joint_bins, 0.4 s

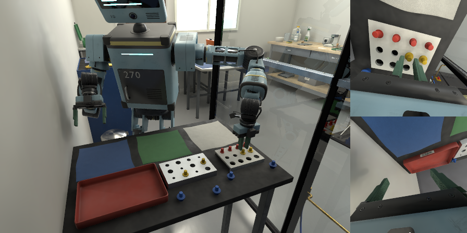R joints 30 13 -22 137 14 -104 14, 433 -141 200, 63 22 -75, -34 94 -1, 110. L joints -4 91 -11 102 85 -61 43, 323 553 61, 0 0 -100, -50 86 0, 24. Torso joints 488. Base. Camera 1164 375 629, -88 -15 -45, -17 99 -2

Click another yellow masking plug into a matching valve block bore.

128 128 128 128 128 128 128 255 136 108 129 123 112 116 125 56 128 128 128 128
